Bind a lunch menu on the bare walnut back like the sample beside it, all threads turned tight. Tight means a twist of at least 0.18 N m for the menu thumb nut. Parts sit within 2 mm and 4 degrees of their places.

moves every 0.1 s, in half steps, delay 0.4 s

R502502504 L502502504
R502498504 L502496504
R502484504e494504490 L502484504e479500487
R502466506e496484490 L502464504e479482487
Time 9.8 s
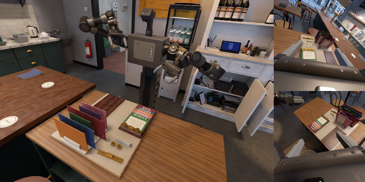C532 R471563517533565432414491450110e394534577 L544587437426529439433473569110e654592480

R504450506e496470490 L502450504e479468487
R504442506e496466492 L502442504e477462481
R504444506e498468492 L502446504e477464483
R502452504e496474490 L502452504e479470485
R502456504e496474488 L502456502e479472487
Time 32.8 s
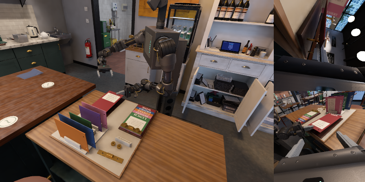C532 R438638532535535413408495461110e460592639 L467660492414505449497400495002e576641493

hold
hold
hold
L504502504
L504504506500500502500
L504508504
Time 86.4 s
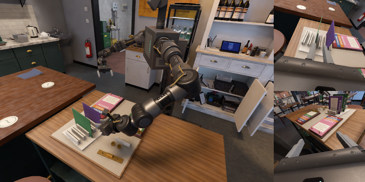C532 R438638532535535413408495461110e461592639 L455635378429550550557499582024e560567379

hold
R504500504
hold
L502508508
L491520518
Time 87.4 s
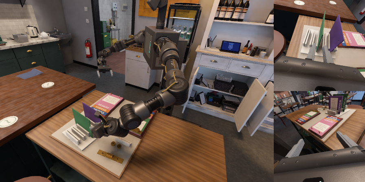C532 R438638532535535413408495461110e461592639 L449641381431553550559500581024e552576381

L496510512
hold
hold
L508500506500498500476
L506502506
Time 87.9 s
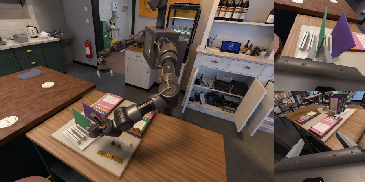C532 R438638532535535413408495461110e461592639 L442647386431552549558500581024e546582383

hold
L506500506498500500500
L506500506
hold
hold
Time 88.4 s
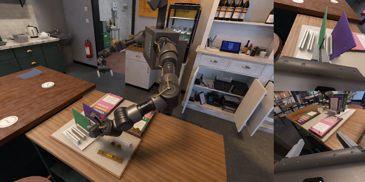C532 R438638532535535413408495461110e461592639 L442647386430552549557500582002e547582383

L506482506
L506460506
L506436504
L506422504500500500500
L508414504
L508416506
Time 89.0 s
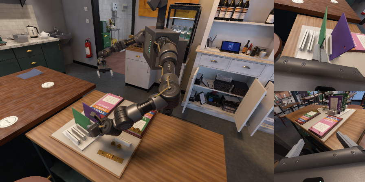C532 R438638532535535413408496461110e461592639 L442644386431553549558500582002e548580382

L508426504
L506440504
L508468504
hold
hold
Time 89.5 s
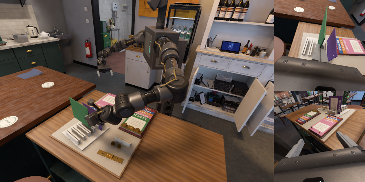C532 R438638532535535413408495461110e461592639 L442624386431553549558500582002e552569379

hold
hold
L506500504e474510503
Le474508503
L506494504
L506476510502498502500
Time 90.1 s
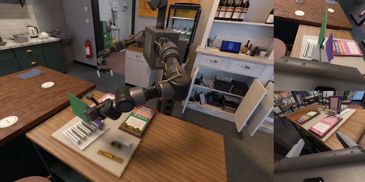C532 R438638532535535413408495461110e461592639 L442620386431553549558500582002e553567379

L507452516506494504500
L507432528512490504500
L506422540520486505500
L504428552526480509500
L504442560530476511500
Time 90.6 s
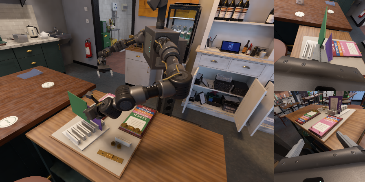C532 R438638532535535413408496461110e461592639 L442615387430552549557499582002e554563378

L505462566532476511500
L505478570534478511500
L507494572534478509500
L509504572534476509500
L511512572532476509500
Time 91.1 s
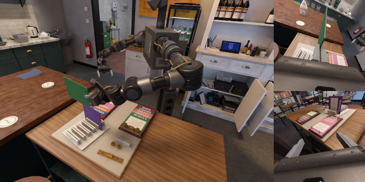C532 R438638533535535413408495461110e461592639 L442599401418534545541480589002e562551378

L513518574532476509500
L515524575532476509500
L515528577534476509500
L515534577532476509500
L515536575532476509500e485632531
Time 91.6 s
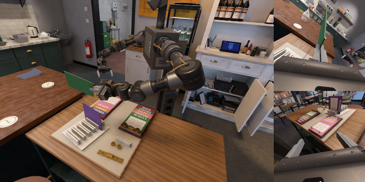C532 R438638532535535413408495461110e461592639 L443601417408518536526458587002e562556378

L517538577532476509500
L519538577532476507500
L521540579532476507500
L523540581532476507500
L523540583532474507500
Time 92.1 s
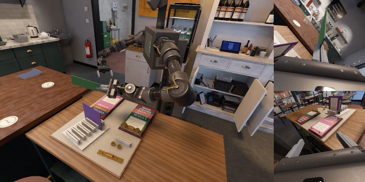C532 R438638532535535413408495461110e461592639 L446609435402504518511435575002e560585384

L525542581532474505500
L527544583534474505500
L529544583532474505500
L529544581532474507500
L529544581532476505500e506558640
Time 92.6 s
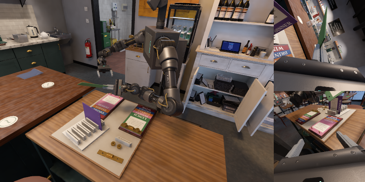C532 R438638532535535413408495461110e461592639 L452620455400497494499415553002e564624412

L529548579532476505500e503542634
L531552579532474503500e503530638
L531554577532474505500e509518640
L531560577532474505500e520504645
L529568571530476503500e517494633
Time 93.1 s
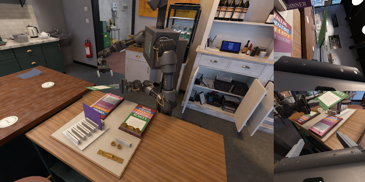C532 R438638532535535413408495461110e460592639 L458630473404498474494404529002e570643451

L526574563528478503500e511486620
L520578543524482503500e491490580
L511574526518486501500e472500539
L502558508510492502500e462506505
L498538502e466508491
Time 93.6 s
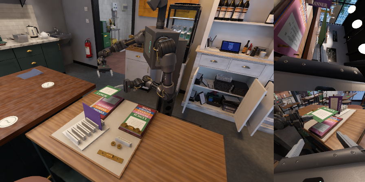C532 R438638532535535413408495461110e460592639 L465646491412505453494400501002e576643487

L500520500e476506489
R504500504 Le484506493
R504500506 L502500504500500500500
L502500504
hold
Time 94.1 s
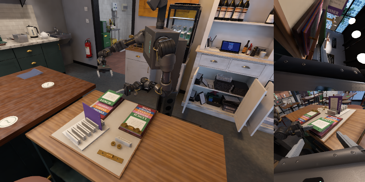C532 R438638532535535413408495461110e460592638 L466658493415508448496400492002e572643492

L502504500
L500508500
L502512502498500502500
L502510504
L502510504
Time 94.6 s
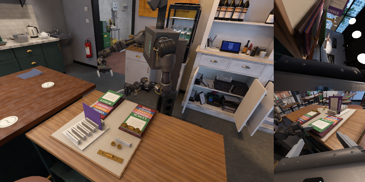C532 R438638532535535413408495461110e460592639 L466658494415508448495400491002e572643492

L500508502
L502508502
L502508502
L502510502500500500511
hold
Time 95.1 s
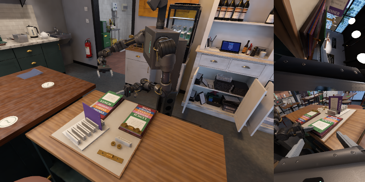C532 R438638532535535413408495461110e460592639 L466661493415507448496400492002e572643492

hold
hold
hold
hold
L510502508
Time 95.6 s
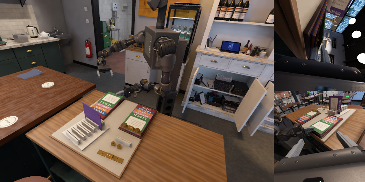C532 R438638532535535413408495461110e460592639 L466662493415508448496400492013e572643492

L517502513
L523500517e498500500
L527500519e496502496
L527500517e494502492
L521502513e492504492
L512502508e490504494
Le488504494
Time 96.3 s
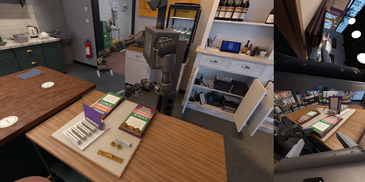C532 R438638532535535413408495461110e460592639 L469662495415507448496400492013e573642493

hold
hold
hold
L500496502
L500492500e498500500
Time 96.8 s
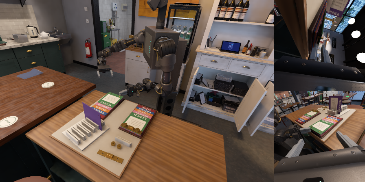C532 R438638532535535413408495461110e460592639 L473662497415508448496400492013e574642493

L498494498
L498498498
L496500500
L496500500
L496502500
L496502500
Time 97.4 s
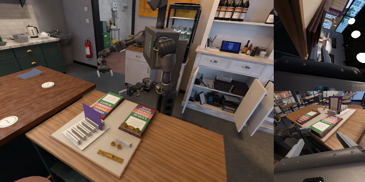C532 R438638532535535413408495461110e460592639 L472661497415508448496400492013e574642493

L498502502
hold
hold
L506498506
L512492510e490504494
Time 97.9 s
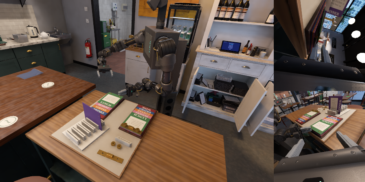C532 R438638532535535413408495461110e460592639 L471661496415507448496400492013e573642493

L514478511e498502498
L510466510e504500498
L506454506500502498500e514498497
L500450502500508494500e520498491
L493452486500514490500e527498479
